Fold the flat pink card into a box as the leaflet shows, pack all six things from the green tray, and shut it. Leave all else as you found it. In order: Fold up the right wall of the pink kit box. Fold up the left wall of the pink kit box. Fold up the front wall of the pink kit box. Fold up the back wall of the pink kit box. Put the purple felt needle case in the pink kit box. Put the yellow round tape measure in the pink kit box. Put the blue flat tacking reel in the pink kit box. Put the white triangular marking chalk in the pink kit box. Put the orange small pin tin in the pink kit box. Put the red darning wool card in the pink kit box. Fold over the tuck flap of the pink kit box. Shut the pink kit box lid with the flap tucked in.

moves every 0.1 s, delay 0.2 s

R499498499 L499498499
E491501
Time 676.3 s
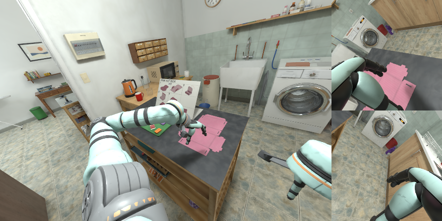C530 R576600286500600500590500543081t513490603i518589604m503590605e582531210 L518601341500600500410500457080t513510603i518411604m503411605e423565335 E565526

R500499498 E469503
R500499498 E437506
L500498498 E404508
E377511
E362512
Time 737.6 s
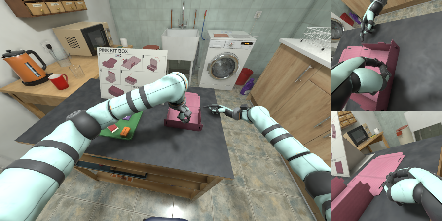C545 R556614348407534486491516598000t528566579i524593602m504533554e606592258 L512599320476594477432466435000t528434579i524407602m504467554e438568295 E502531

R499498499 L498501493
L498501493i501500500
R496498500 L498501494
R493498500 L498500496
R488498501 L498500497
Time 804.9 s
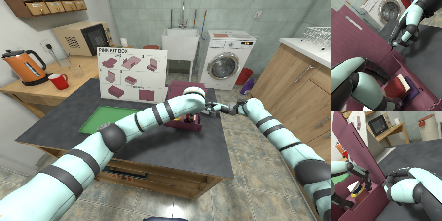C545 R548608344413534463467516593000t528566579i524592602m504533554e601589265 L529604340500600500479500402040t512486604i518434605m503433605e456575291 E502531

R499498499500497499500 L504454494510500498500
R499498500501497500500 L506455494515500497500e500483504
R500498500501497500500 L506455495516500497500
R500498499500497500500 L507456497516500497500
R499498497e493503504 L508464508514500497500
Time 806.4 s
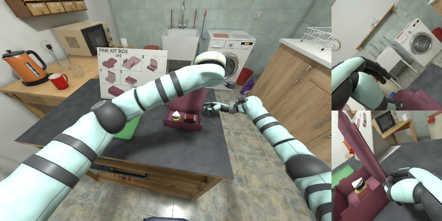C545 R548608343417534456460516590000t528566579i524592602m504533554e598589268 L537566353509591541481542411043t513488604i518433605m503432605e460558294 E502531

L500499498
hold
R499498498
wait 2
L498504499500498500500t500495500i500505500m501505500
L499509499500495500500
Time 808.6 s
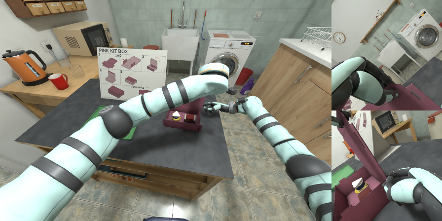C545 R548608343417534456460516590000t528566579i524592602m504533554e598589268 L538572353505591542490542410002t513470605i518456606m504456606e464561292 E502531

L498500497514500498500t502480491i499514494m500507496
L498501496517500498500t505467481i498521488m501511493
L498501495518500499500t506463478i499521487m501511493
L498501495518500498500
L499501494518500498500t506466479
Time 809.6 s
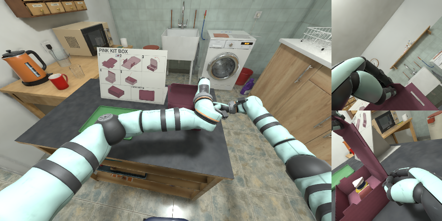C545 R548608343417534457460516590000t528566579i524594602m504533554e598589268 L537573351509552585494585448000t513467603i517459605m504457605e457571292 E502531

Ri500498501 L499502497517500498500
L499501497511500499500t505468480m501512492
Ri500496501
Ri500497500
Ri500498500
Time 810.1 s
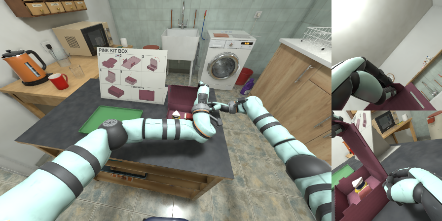C545 R548608343417534457460516590000t528566579i524593602m504533554e598589268 L537574350510531594496595469000t513467603i517459605m503458605e458574291 E502531

hold
Ri501500500
Ri501500500 L498497500
Ri500501500
Ri499500500
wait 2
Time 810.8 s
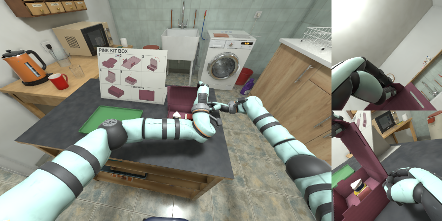C545 R548608343417534456460516590000t528566579i525593602m504533554e598589268 L537574350510531594496595469000t513467603i517459605m502458605e457574291 E502531

Ri500498501 L499496500495500500500t502482492i499512494m501506497
L499495501489500501500t500499500i500501500m500501500
L499495501487500501500t500501500i500499500m500499500
L499494499488501501500t500501500i500499500m500498500e498490503
L497486492493506501500t500500499i500499499m500498499
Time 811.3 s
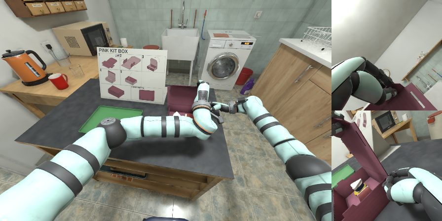C545 R548608343417534457460516590000t528566579i524592602m504533554e598589268 L537573351510544589495590456000t513469604i518457606m502457605e457573291 E502531

L495477487498510501500t500501499i500498499m500497499
Ri500501500 L496476495499507500500t500504500i500492500m500493500
L500481507t500505501i500491500m501494501
L502490509t500503501i500494500
L501497505t500500501i500498500
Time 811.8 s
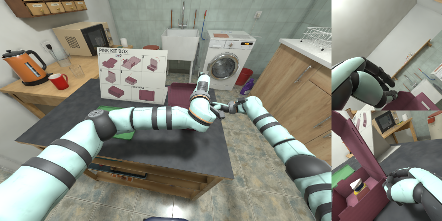C545 R548608343417534456460516590000t528566579i524592602m504533554e598589268 L537565350518550584489586451011t513474604i518450605m502450605e452566294 E502531

L499499502t500498500m501499500
hold
hold
hold
hold
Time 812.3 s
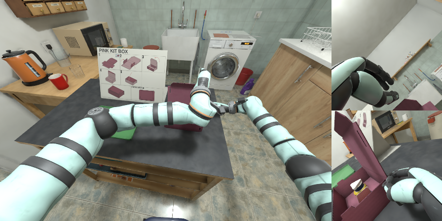C545 R548608343417534456460516590000t528566579i524592602m504533554e598589268 L537564352518550584489586451012t512473604i518448605m503448605e452565294 E502531

hold
L500500503501498500500
L501503506501496500500e511499499
L500503504500497500500
L499502499
L497502488
L495502479
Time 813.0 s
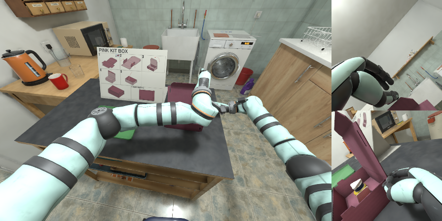C545 R548608343417534456460516590000t528566579i524592602m504533554e598589268 L538565354515550585491587451012t512473604i518448605m503448605e454565294 E502531

L496503483
L498503491t500502500
L499503496t500503501
L499503498
L499504500t500506501
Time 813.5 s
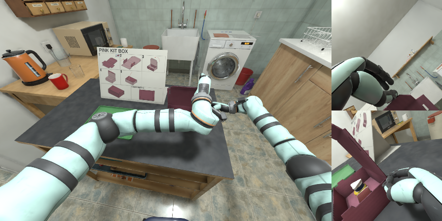C545 R548608343417534456460516590000t528566579i524592602m504533554e598589268 L536568347515550585491587451009t513470604i518448605m503448605e453570293 E502531

L499504501t500507502
L500505502t500509502
L500506503e502498500
L500506503t500511502
L499505503499499500500t500511502
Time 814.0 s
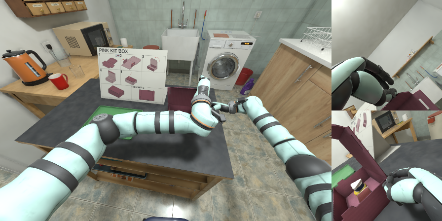C545 R548608343417534457460516590000t528566579i524592602m504533554e598589268 L537570348515550585491587451007t513468603i518448605m503448605e453570293 E502531

L499503501492500501500t500511502
L499500501484500503500
L499498503482500503500e504489502
L500498504481500503500
L500499505481500503500t499507502
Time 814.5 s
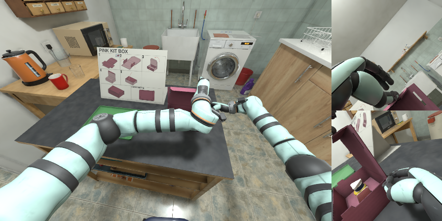C545 R548608343417534456460516590000t528566579i524592602m504533554e598589268 L537572349513563576489577438013t513474604i518448605m503448605e454568293 E502531

L500500506481500503500
L500500506481500503500
L500501506481500503500t499505501e511485500
L500501506481500503500
L500500505482500503500t499503500
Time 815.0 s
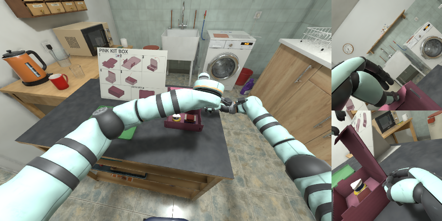C545 R548608343417534456460516590000t528566579i524592602m504533554e598589268 L537573351509585552486552416015t513476605i518448605m503448605e458564294 E502531

L499501505482500503500t499502500
L499503504483500503500t499501500
L499504501488500502500t499500500
L499505499494500501500t499499500
L498507499498500500500t500498499
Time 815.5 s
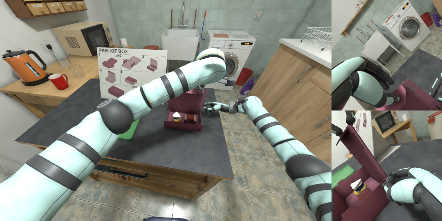C545 R548608343417534456460516590000t528566579i524592602m504533554e597589268 L537575353503599516483516403016t512477605i518448605m503448605e467555292 E502531

L498507499
L498504499
Lt501500500
Lt501498500i500501500m500501500
Lt501494498i500503499m500502499
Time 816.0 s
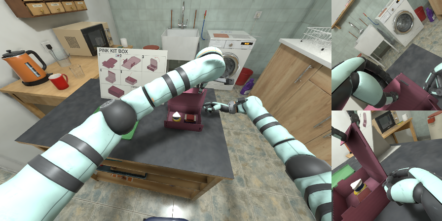C545 R548608343417534456460516590000t528566579i524592602m504533554e598589268 L537578353502599512483512402013t512474604i518448605m503448605e467556292 E502531

hold
L499500500500500500500t501495499i500503499m500503499
L499500501499500500500
L499502500499500500500
L499503499
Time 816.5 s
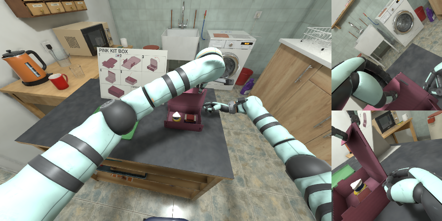C545 R548608343417534456460516590000t528566579i524592602m504533554e598589268 L537578353502599511483511402010t512472604i518449605m503449605e468555291 E502531

L499504499
L499504499
Li500502499
Lt500497499i500504499m500503499
Lt501496499
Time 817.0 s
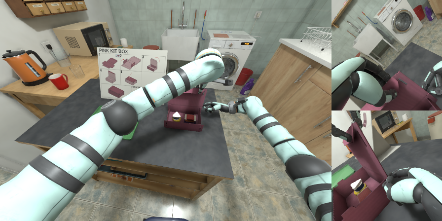C545 R548608343417534456460516590000t528566579i524592602m504533554e598589268 L538580353502599510483510402006t512469603i518450604m503450605e468556291 E502531

Lt501496499i499504499
Lt501494499i499505499m500503499
Lt501493498
Lt501492497i500506498m500504499
Lt501491497i500507498m500504499
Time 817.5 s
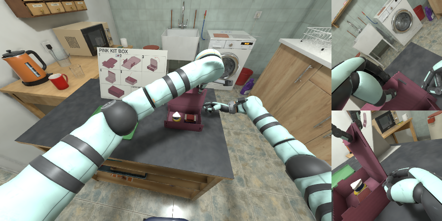C545 R548608343417534456460516590000t528566579i524592602m504533554e598589268 L538580353502599510483510402003t512467603i517452604m503452604e468556291 E502531

Lt501490497
L498499497501499500500i500507498m501504499
L497500491505499500500t502488495i500508497
L496502485510500499500t502487495i499509497m500505498
L496504481513500498500t502485494i499509496m500506498
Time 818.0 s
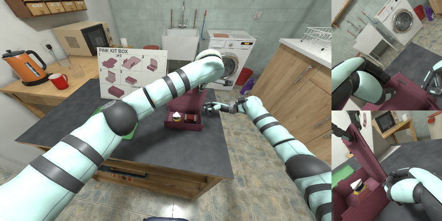C545 R548608343417534456460516590000t528566579i524592602m504533554e598589268 L537580352502599512484512402000t512466603i518454604m504453604e466558292 E502531

L496506479515500497500i499510495m500506497e481519503
L495508479516500497500t502483493i499511495m500507497
L495509480515500498500t502482492
L496511481514500498500
L496512482514500498500t503480491i501513495m501507497
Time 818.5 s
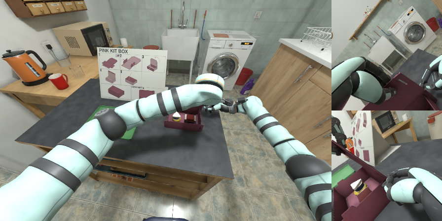C545 R548608343417534456460516590000t528566579i524592602m504533554e598589268 L536582344506594535485535408000t512466603i517455604m503454604e458566293 E502531

L496511485512500498500t503479490i501513494
L497510489509500498500
L499506493505500499500t502476488i497513494m501507497
hold
Lt503474486i496513493m500508496
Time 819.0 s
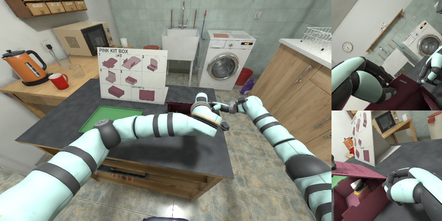C545 R548608343417534456460516590000t528566579i524592602m504533554e598589268 L535587336509583556486556418000t513466604i520456604m503455604e453576292 E502531

hold
Lt502478489i495511494m500506497
L500498497t500492497i496504498m501502499
L500498495t499500500i499499501m500499500
Rt500499500 L500499494t499500499i500498500m500498500
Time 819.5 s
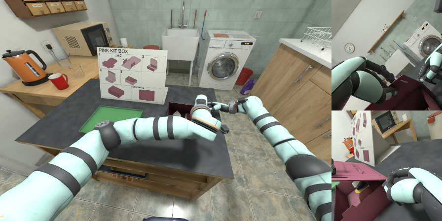C545 R548608343417534457460516590000t527566579i524592602m504533554e598589268 L535588336509582557487557419000t514468604i523458603m503456604e453577291 E502531

L499501494t500501499i500497500m500498500
L498502494t500501499i500497500m500498500
L498502494t500504500i500494500m501494500
L499502494t499510500i498488501m501487500e499499500
L499502495t499517500i496480500m500484500
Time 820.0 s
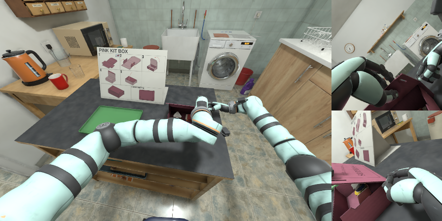C545 R548608343417534456460516590000t527565579i524592602m504533554e598589268 L535589333509582557486557419008t513473604i523452604m504451605e453579290 E502531

L498502496t500519499i493479499m500485500
L498502495t500509500i494486499m499491500
L498502495t500501500i498499500
L498502495i501505501
L498502495
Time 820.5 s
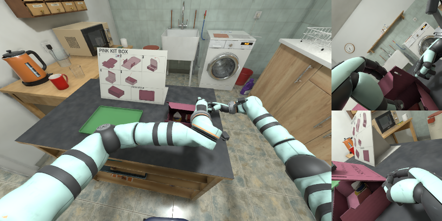C545 R548608343417534456460516590000t527565579i524592602m504533554e598589268 L534591331509582557486557419049t513491604i516427604m504431605e453580290 E502531

L498502495m499501501
L498502495i501503500m500502500
L499501496m500503500
L499500497
hold
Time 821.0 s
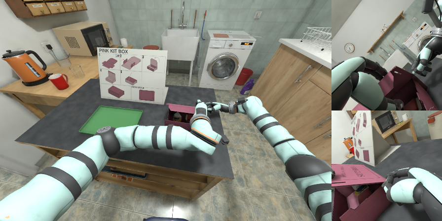C545 R548608343417534456460516590000t527565579i524592602m504533554e598589268 L534592329509582557486557419044t512488604i518432605m503431605e452582289 E502531

hold
L499503493497503500500i500502500
L499508487494506501500i500501500
L498511488494504502500i499501501
L498512490494501501500e498504499
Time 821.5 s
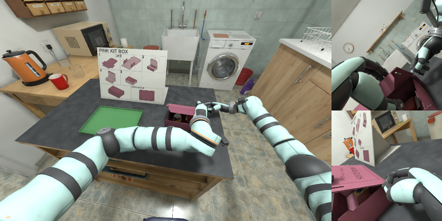C545 R548608343417534456460516590000t527565579i524592602m504533554e597589268 L534594327510583555485556418042t512488604i518434605m503433605e452582289 E502531

L498511492495500501500
L498510495497500501500
L499509496
L498508497
L498507497i501501499
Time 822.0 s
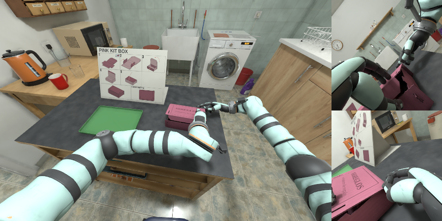C545 R548608343417534456460516590000t527565579i524592602m504533554e598589268 L533601322510588546481547414042t512488604i517433606m503433605e450586287 E502531

L499506498
L499506498
L499505498
L499502499i500499500
hold
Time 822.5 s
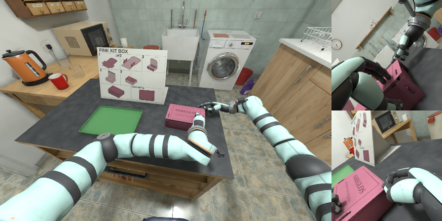C545 R548608343417534456460516590000t527565579i524592602m504533554e598589268 L533606322510588546481547414042t512488604i518434605m503433605e450588287 E502531

hold
R503496501 L498484500498501500500t500506500i500494500m501495500e499492505
R508494503 L495469500496502501500t500511500i500488500m501487500e498486507
R510492503 L486463500495503502500t500516500i500484500m500483500e491486508
R511490501 L475463499494503502500t500517499i500484499m500483500e482487508
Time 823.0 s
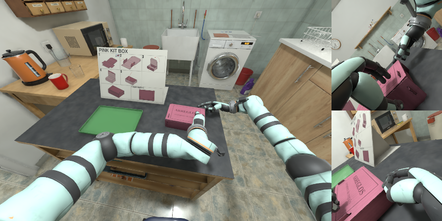C545 R549607344417534456459516590000t527565579i524592602m504533554e598588268 L533602322510589544479546413048t512491604i518430605m504430605e449586287 E502531

R512487500 L465470500492504502500e472490507
R513485499e498495504 L458478501491505503500i500494499e464491504
R512485498e499496503 L455484501491505503500e460491502
R511484496 L454486501492505503500
R511483495 L454486501492505503500
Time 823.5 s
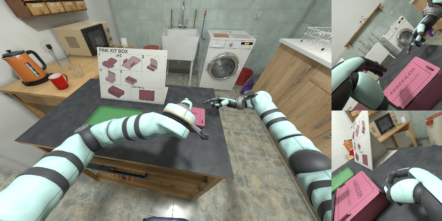C545 R557601345417534457460516590000t527565579i524592602m504533554e599585270 L513586322509595529469531410080t512510603i518410604m504411605e433580291 E502531

R510483495 L454486501491504503500
R509484496e498497503 L456487501492504503500
R507487497e497499504 L460488500493504503500
R503493497 L475492500495502502500
R501497498
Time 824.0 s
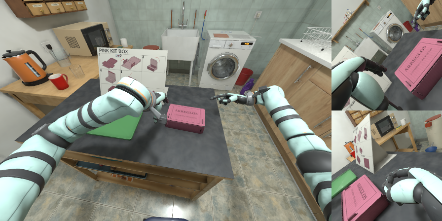C545 R563594344417534457460516590000t527565579i524592602m504533554e602583269 L492580323506598516461517410080t512510603i518410604m504410605e415575289 E502531

hold
hold
hold
hold
R498498498
